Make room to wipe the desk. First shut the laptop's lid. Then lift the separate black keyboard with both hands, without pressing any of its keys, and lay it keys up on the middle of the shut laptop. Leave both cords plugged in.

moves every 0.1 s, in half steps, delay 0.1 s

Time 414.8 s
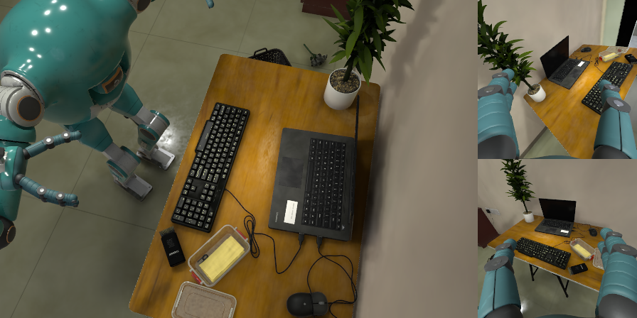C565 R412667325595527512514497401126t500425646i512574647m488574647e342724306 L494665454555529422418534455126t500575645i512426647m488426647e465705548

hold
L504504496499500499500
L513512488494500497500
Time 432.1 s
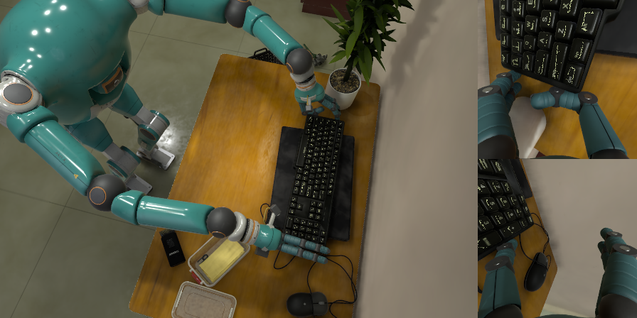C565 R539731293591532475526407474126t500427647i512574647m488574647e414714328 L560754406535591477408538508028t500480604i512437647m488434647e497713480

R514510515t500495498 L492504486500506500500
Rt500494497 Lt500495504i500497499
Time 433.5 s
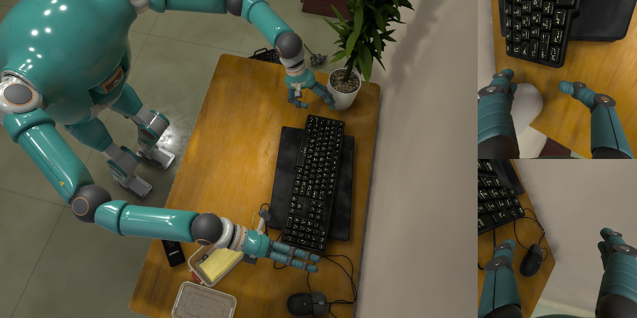C565 R527719288590538477529410466126t500424645i512574647m488574647e401709316 L548742413535590475409539512085t500528644i512426647m488426647e497709495

R414446508509498533500 L414450529t500534500e495476544
R421454506508498531500 L423458526e495480535
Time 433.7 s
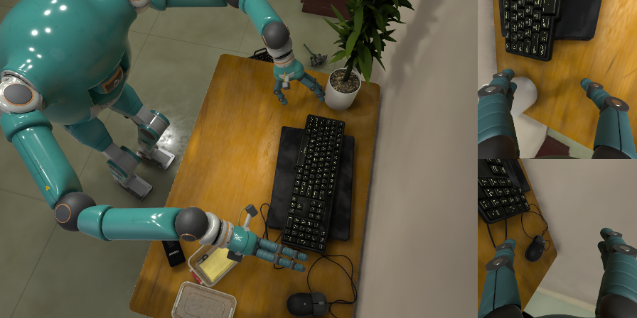C565 R518713289585548478538415463126t500424646i512574647m488574647e396703311 L539736417536590475409539512118t500561649i512426647m488426647e497706500

R432462507508498528500 L433464522t500509498e495482527
R452472504507500521500 L451472516500500503500
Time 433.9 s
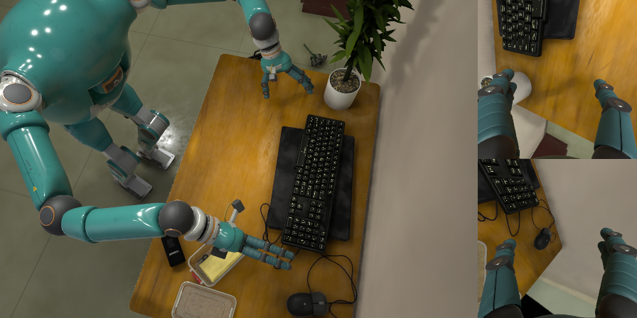C565 R509708289579558480548421461126t500425646i512574647m488574647e392699309 L531731419536590475409539512126t500570647i512426647m488426647e496704504

R470482503502500514500 L470482509
R486494502 L486494505
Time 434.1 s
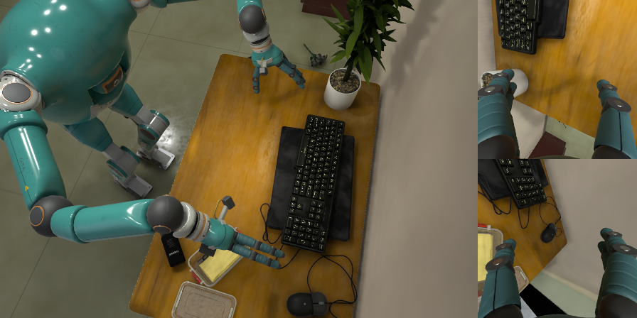C565 R504705290575563481553425460126t500425646i512574647m488574647e391696308 L526729421535590475409539512126t500574646i512426647m488426647e496703505

hold
L500500500
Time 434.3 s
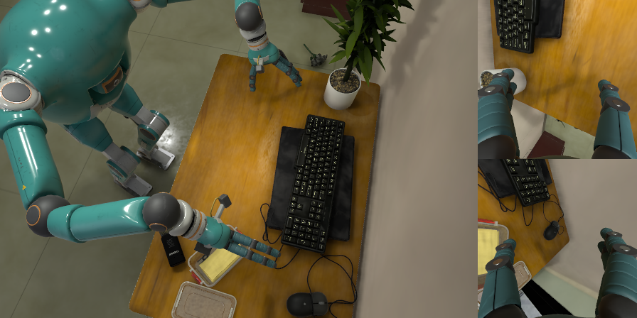C565 R503705290574565481554426460126t500425646i512574647m488574647e391696308 L525728421535590475408539512126t500575646i512426647m488426647e496703505

hold
hold
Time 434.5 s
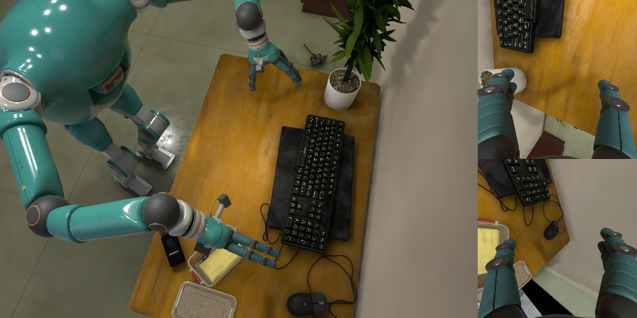C565 R503705290574565481554426460126t500425646i512574647m488574647e391696308 L525728421535590475408538512126t500575646i512426647m488426647e496703505

hold
hold
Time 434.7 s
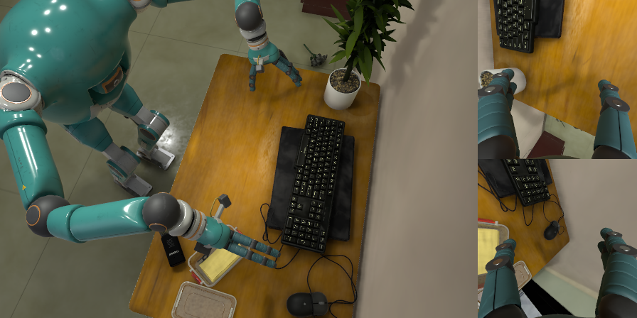C565 R503705290574565482554426460126t500425646i512574647m488574647e391696308 L525728421535590475408538512126t500575646i512426647m488426647e496703505

hold
hold
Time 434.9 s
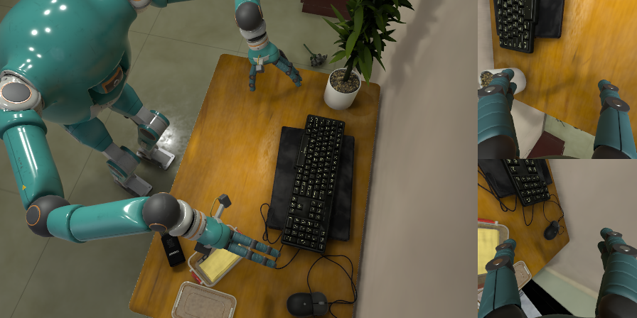C565 R503705290574565481554426460126t500425646i512574647m488574647e391696308 L525728421535590475408538512126t500575646i512426647m488426647e496703505

hold
hold
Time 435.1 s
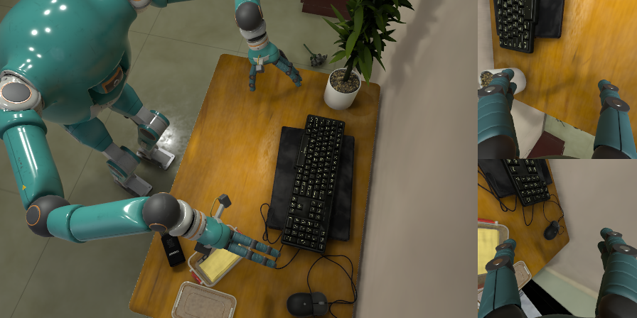C565 R503705290574565481554426460126t500425646i512574647m488574647e391696308 L525728421535590475408538512126t500575646i512426647m488426647e496703505

done
